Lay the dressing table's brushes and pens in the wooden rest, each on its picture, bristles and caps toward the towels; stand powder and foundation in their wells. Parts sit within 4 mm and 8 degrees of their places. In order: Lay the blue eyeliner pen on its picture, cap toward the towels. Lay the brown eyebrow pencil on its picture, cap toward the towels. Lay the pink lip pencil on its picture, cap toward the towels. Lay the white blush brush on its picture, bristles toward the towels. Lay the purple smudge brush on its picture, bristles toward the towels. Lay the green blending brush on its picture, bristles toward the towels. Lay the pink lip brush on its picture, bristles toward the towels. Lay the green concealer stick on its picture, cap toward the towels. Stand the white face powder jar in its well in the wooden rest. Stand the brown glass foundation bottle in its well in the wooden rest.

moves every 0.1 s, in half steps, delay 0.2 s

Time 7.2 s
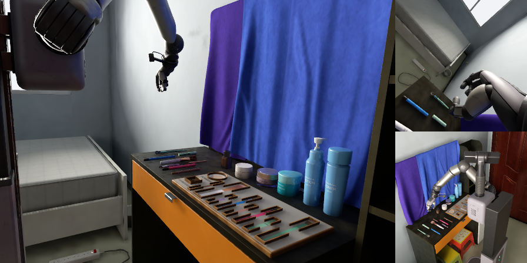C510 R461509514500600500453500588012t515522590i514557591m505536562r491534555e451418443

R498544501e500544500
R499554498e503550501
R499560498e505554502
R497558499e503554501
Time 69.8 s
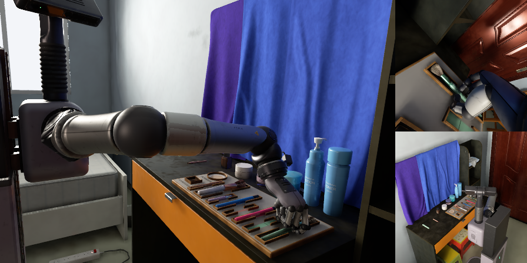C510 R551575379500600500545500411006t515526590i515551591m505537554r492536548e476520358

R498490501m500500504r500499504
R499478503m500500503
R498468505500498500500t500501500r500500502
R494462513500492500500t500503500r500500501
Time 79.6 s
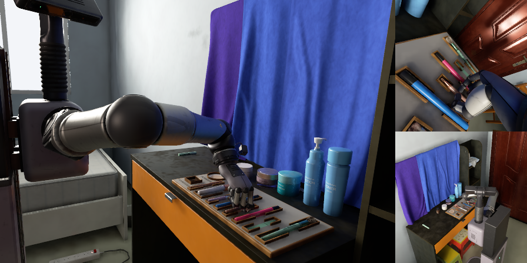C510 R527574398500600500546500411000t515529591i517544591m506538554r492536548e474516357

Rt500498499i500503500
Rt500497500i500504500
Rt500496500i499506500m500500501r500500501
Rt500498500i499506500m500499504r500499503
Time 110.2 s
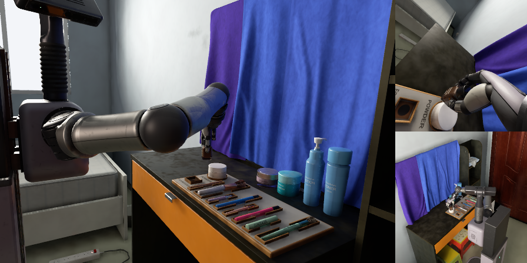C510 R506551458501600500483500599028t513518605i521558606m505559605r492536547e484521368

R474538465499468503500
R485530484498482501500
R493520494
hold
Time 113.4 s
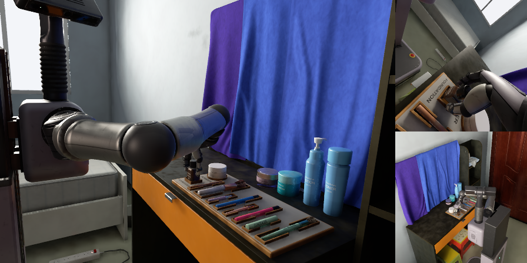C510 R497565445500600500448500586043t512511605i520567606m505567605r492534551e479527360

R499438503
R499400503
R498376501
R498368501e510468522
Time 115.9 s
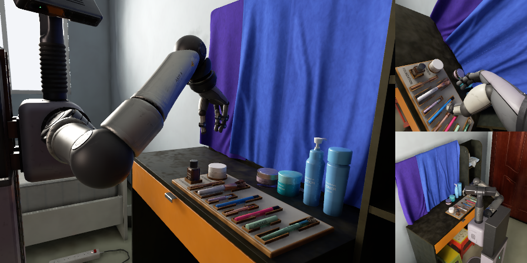C510 R508527415500600500568500573044t512511605i520568606m505567605r492534555e465529346

hold
hold
hold
hold
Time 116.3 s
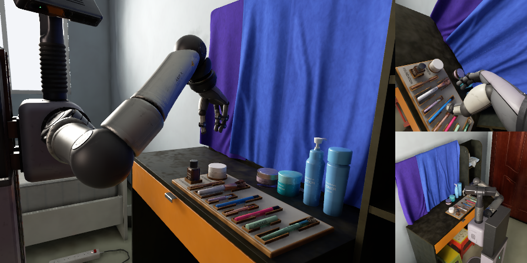C510 R508527415500600500568500573044t512511605i520568606m505567605r492534555e465529346

hold
hold
hold
hold
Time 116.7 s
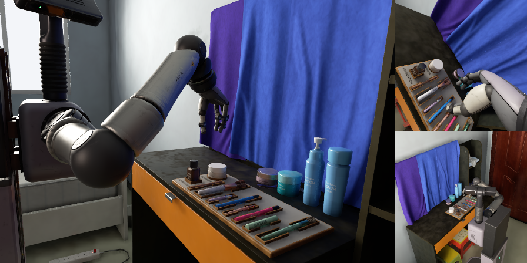C510 R508527415500600500568500573044t512511605i520568606m505567605r492534555e465529346

done
